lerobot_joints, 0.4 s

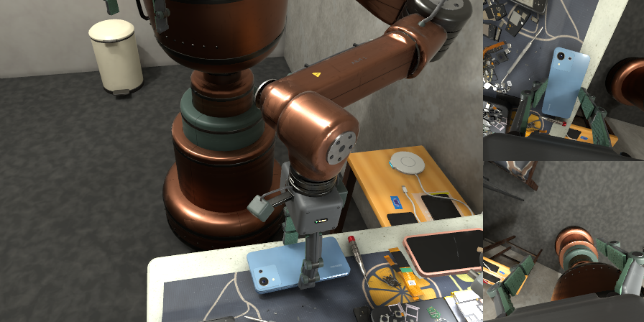R joints 94 28 -62 111 -85 100 -78, 350 54 236, 0 0 -100, 0 -100 0, 138. L joints 24 74 -21 96 75 -88 -23, 529 579 29, 0 0 -100, -67 -75 0, 74. Torso joints 332. Camera 897 726 603, -60 -43 -68, -59 81 0
{"right_j1.pos": 94.4, "right_j2.pos": 28.3, "right_j3.pos": -62.1, "right_j4.pos": 110.9, "right_j5.pos": -84.5, "right_j6.pos": 99.5, "right_j7.pos": -77.9, "right_grip.pos": 100, "left_j1.pos": 23.9, "left_j2.pos": 74.2, "left_j3.pos": -20.6, "left_j4.pos": 96.3, "left_j5.pos": 75.1, "left_j6.pos": -88.5, "left_j7.pos": -23.1, "left_grip.pos": 54, "t1.pos": 332.0}

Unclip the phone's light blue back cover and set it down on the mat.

{"right_j1.pos": 94.3, "right_j2.pos": 28.3, "right_j3.pos": -62.1, "right_j4.pos": 110.9, "right_j5.pos": -84.5, "right_j6.pos": 99.5, "right_j7.pos": -77.9, "right_grip.pos": 100, "left_j1.pos": 23.8, "left_j2.pos": 73.4, "left_j3.pos": -21.2, "left_j4.pos": 95.6, "left_j5.pos": 74.4, "left_j6.pos": -87.8, "left_j7.pos": -23.5, "left_grip.pos": 61, "t1.pos": 332.1}
